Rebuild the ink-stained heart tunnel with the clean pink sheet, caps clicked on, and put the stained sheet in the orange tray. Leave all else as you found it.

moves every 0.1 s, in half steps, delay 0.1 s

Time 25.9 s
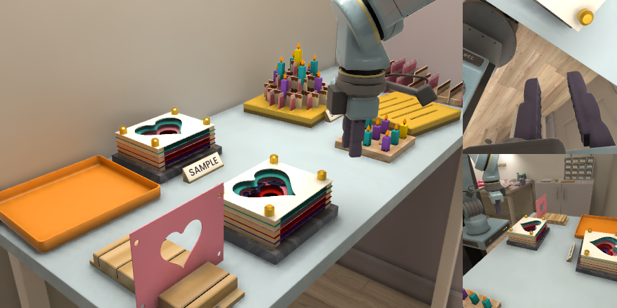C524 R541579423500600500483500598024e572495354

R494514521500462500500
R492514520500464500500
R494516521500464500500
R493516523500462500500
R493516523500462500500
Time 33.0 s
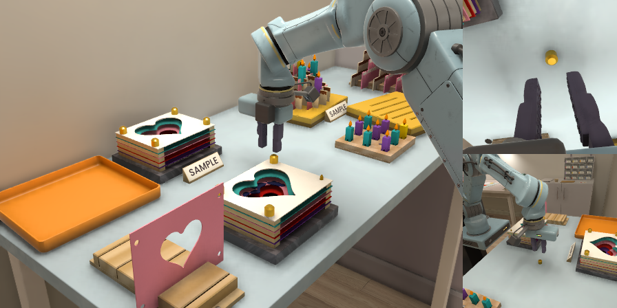C524 R516594472500600500425500566024e553523399

R498452410
R499490402498500499500
R497520428
R498534462
R499528487
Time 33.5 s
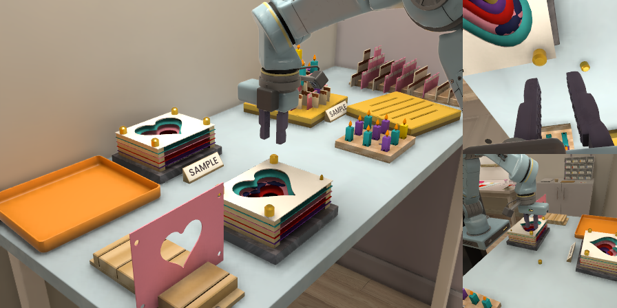C524 R516588451500600500425500566024e556511385

hold
hold
hold
R502502501
R501508503
R499522502
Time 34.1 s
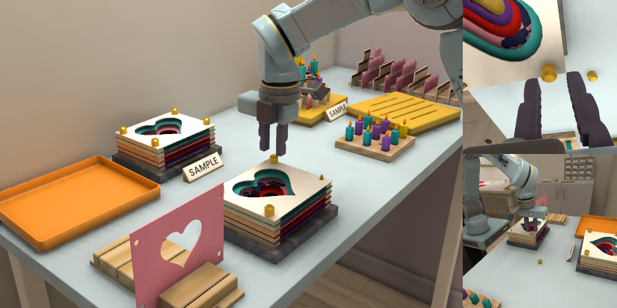C524 R516591450500600499424500566024e556511385

R497532501
R497524501
R497510501500500500476
R499504502
R499506502
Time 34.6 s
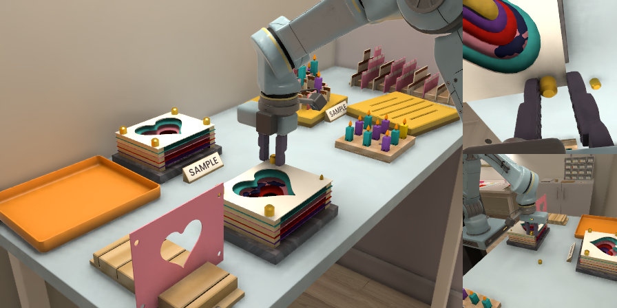C524 R515596450500600499425500566019e555512386

hold
hold
R500506500505500504500
R500504500507500509500
R500504500509500510500
